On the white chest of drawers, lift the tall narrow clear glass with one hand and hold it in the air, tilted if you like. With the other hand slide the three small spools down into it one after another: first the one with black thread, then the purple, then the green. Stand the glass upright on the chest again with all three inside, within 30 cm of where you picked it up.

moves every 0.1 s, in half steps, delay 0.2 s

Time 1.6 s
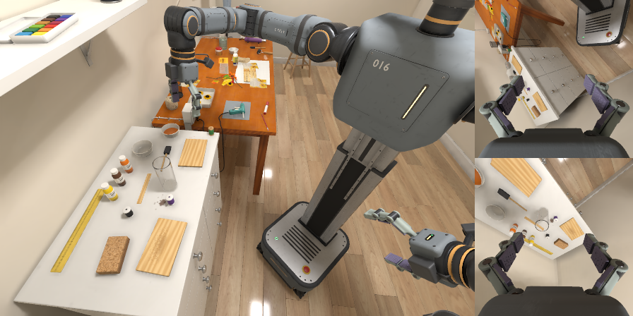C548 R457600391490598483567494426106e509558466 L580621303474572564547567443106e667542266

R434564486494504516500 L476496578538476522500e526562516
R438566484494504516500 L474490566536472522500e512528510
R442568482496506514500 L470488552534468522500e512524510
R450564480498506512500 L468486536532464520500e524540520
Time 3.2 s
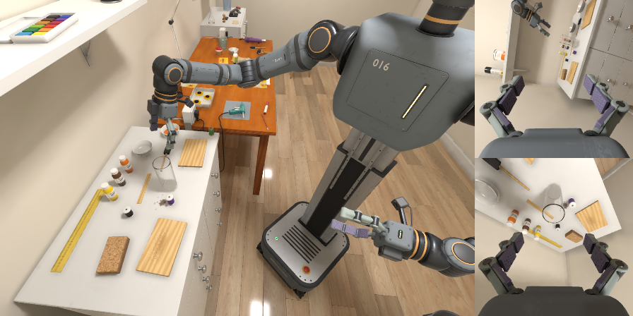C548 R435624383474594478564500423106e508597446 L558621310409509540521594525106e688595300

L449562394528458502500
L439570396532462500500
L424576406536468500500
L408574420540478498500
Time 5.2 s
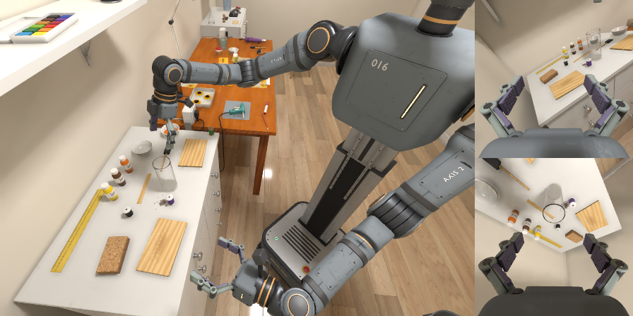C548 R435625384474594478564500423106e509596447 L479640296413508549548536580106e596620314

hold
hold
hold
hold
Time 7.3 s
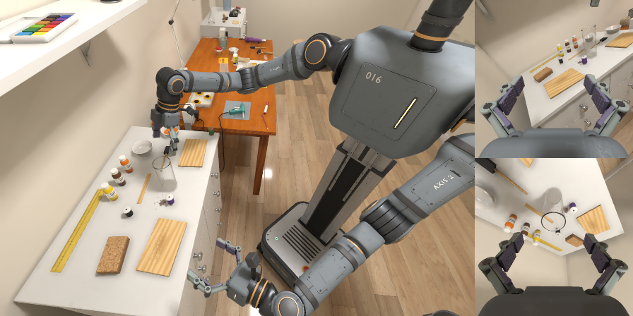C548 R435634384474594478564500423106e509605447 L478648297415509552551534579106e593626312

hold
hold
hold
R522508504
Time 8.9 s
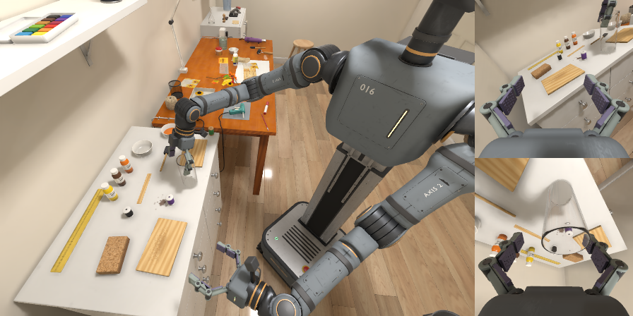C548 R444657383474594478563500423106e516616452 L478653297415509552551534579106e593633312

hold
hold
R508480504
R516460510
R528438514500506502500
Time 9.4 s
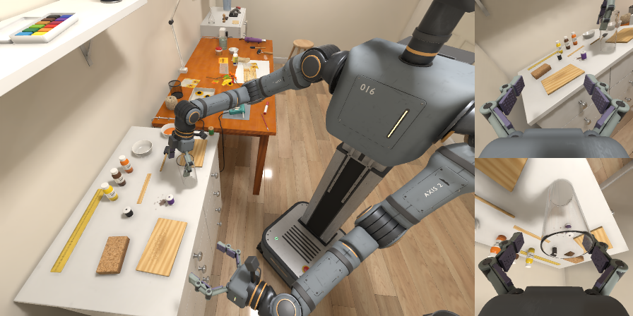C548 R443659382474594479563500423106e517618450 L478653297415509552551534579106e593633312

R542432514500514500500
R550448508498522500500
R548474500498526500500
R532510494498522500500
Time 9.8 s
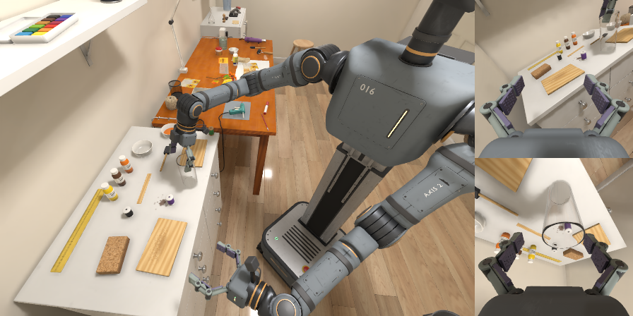C548 R446652384472594479561501421106e515610457 L478653297415509552551534579106e593633312

R512536492500516498500
R498550490
R492550490
R492542492
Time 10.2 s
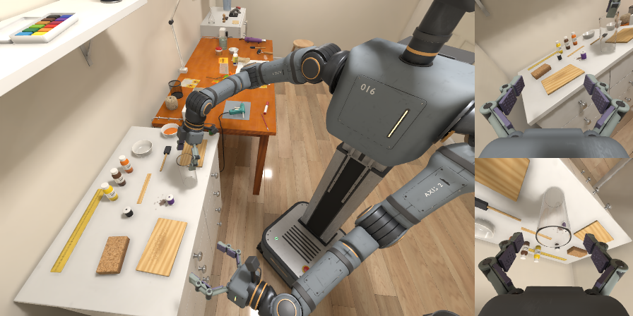C548 R451651384470594482551500414106e516607460 L478653297415509552551534579106e593633312

R494532494
hold
R500508498
hold
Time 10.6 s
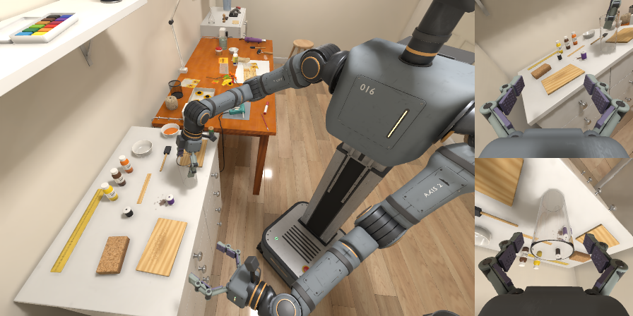C548 R450658382471594483550500413106e519617454 L478653297415509552551534579106e593633312

hold
hold
R506496504
R510494508
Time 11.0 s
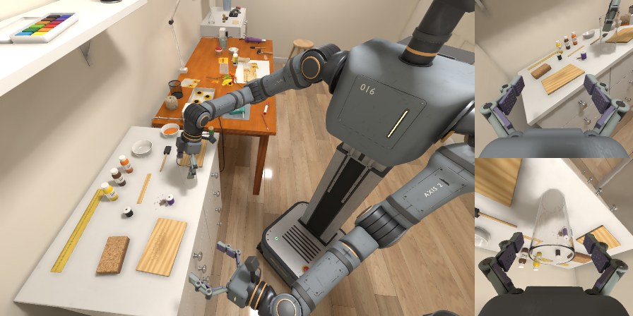C548 R449660382470594483550500413106e519618452 L478653297415509552551534579106e593633312

R512492510
R512492510
hold
hold
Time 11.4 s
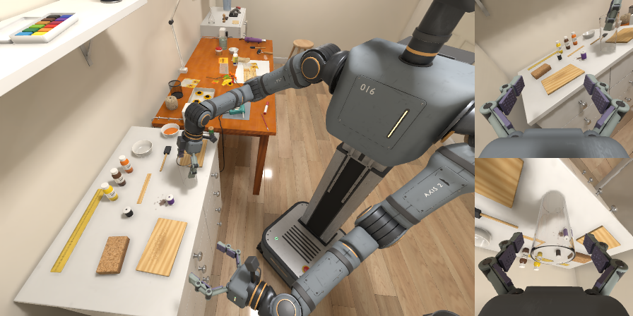C548 R450659383470594483550500413106e519617454 L478653297415509552551534579106e593633312

hold
hold
R504496502500500502460
R504496502500500502460
R504496502500500502460
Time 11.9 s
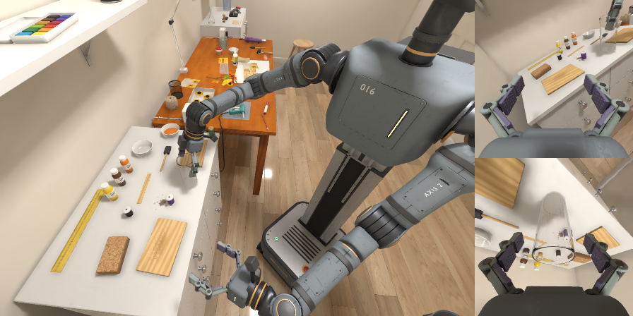C548 R451659383470594483550500413106e519615456 L478653297415509552551534579106e593633312

R502498500500500500460
R502498500500500500460
R502498500500500500468
hold
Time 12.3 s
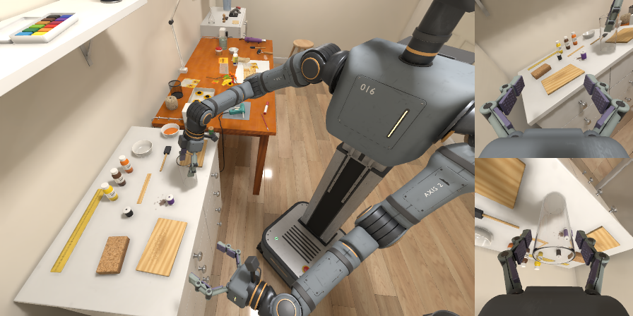C548 R451659384470594483550500413075e519614457 L478653297415509552551534579106e593633312

hold
R504494502
R504480502
R504460500
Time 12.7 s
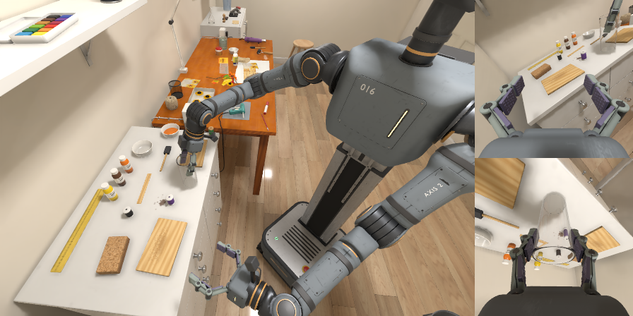C548 R451659384470594483550500413062e519615456 L478653297415509552551534579106e593633312

R504430492498500500500
R506410478496498500500
R510410446488496498500
R512426412480494496500
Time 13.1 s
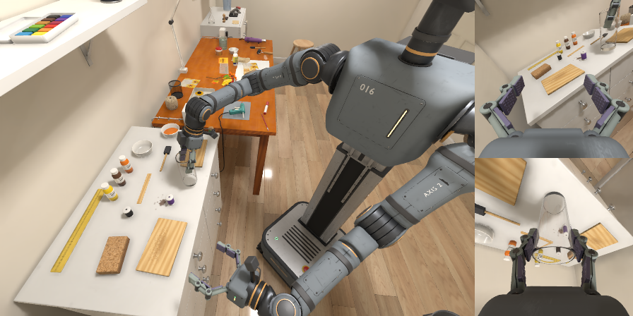C548 R451653383470594482550500413062e517612458 L478653297415509552551534579106e593633312

R517452382474490494500
R517472366470488492500
R519484360468488492500
R519492358468488492500 L504498500500500500500
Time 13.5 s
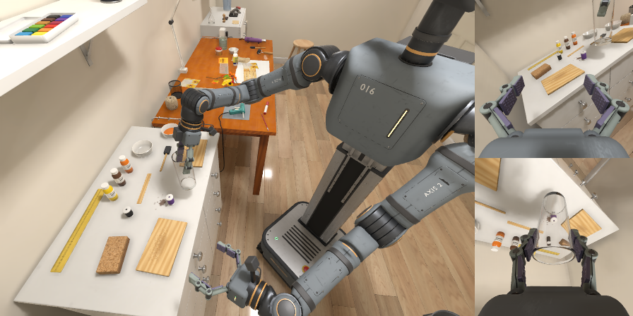C548 R452643370474592472553490416062e514616449 L478653297415509552551534579106e593633312

R519494358468488494500
R519496358468488494500
R519496358468488494500
R519496360468490492500
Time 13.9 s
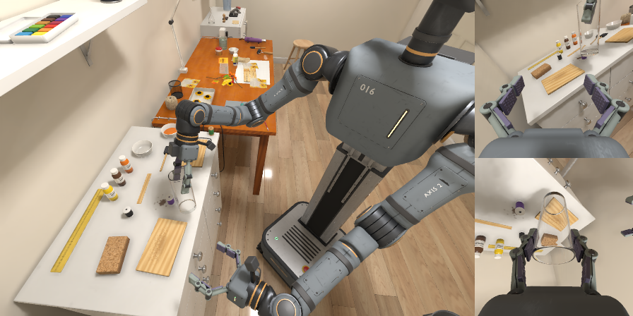C548 R454642349480588456557474422062e516628428 L478653297415509552551534579106e593633313

R519496368468490492500
R517496378470490494500
R517496400476492496500
R512496424482494496500
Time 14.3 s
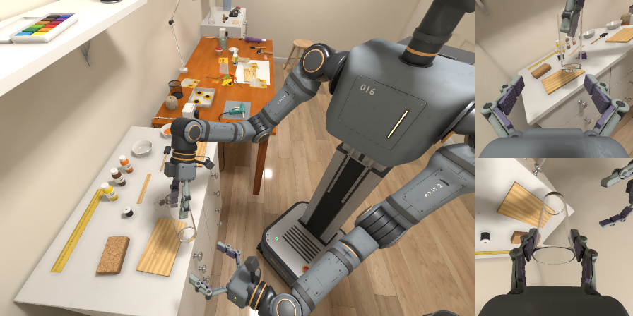C548 R457642327487580441560459431062e520633410 L478653297415509552551534579106e593633313

R508496454488496498500
R504496478
R504496492496500500500
hold
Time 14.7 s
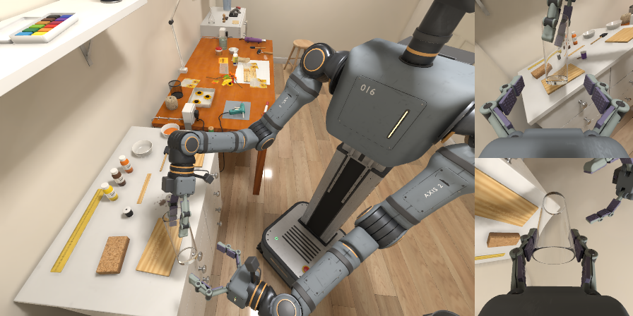C548 R458642315491574434561452437062e522633400 L478653297415509552551534579106e593633313

hold
hold
R502496502 L488498510
L474500520
L454502532
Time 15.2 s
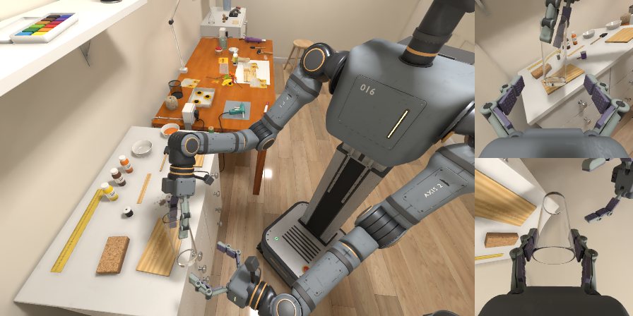C548 R458642314491574433561451438062e522633399 L478653297415509552551534579106e593633313

R502496502498500500500 L444504538
L444506538
L448504536
L460502528
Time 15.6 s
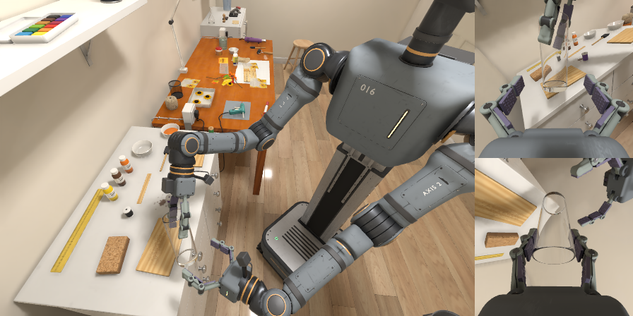C548 R458642315491574433561451438062e522633400 L472654300415509552551534579106e588630313

L468500522
L480500516
L486498512
L494498508
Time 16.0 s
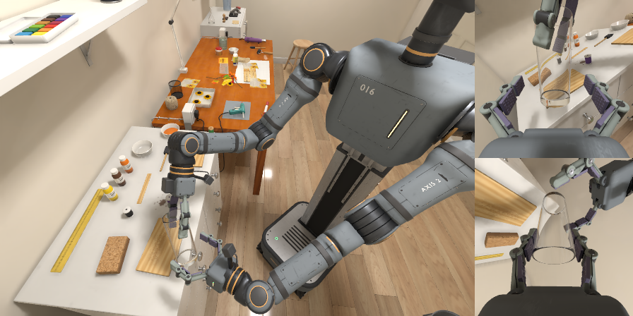C548 R458642315491574433561451438062e522633400 L464655305415509552551534579106e581624311

L500498506502500500500
hold
hold
L504494500500500500500
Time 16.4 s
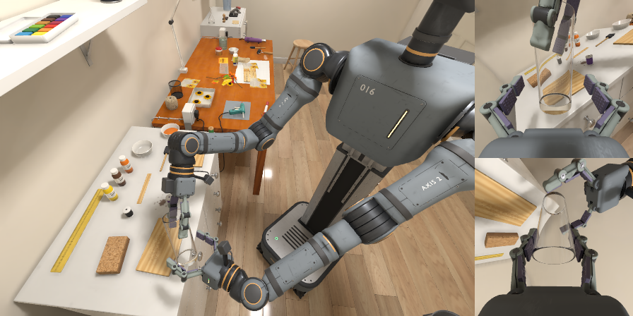C548 R458642315491573433561451438062e522633400 L462655306415509552551534579106e579621311

hold
hold
L506496502500500500460
L506496502500500500460
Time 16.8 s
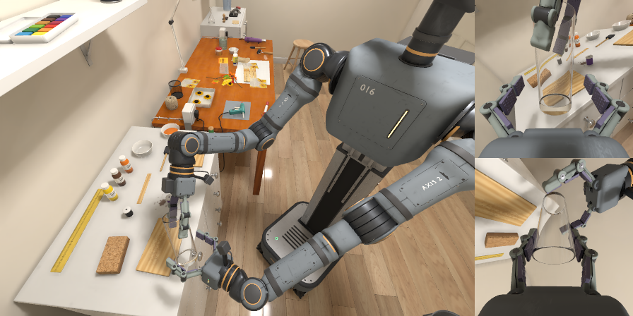C548 R458642315491574433561451438062e522633400 L461655307415508552551534579106e579620310

L506496502500500500460
hold
L506496502500500500460
L506496502500500500465
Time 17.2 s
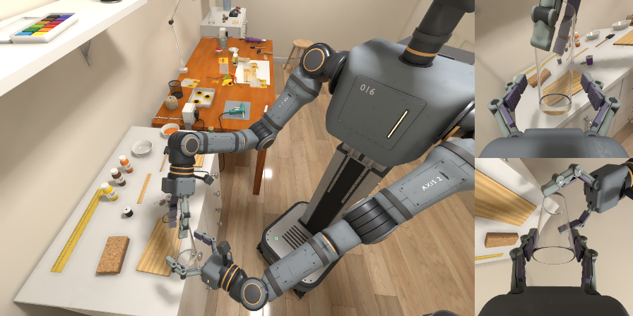C548 R458642315491573433561451438062e522633400 L461655307415509552552534579091e579620310

hold
hold
hold
hold
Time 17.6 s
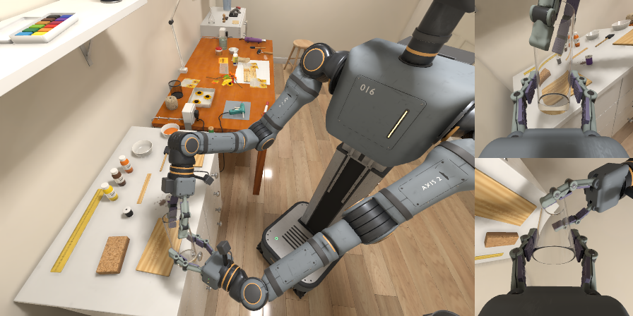C548 R458642315491573433561451438062e522633400 L462655307415509552552533579059e579621310

R504498500500500500528
hold
L504494500
hold
hold
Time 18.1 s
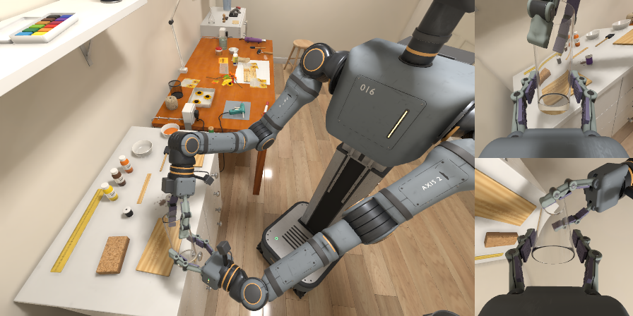C548 R458642315491573433561451438075e522633400 L461656307415509552552533579059e579621310

hold
R504490508
R506478518
R506460538
R504442558502500502500
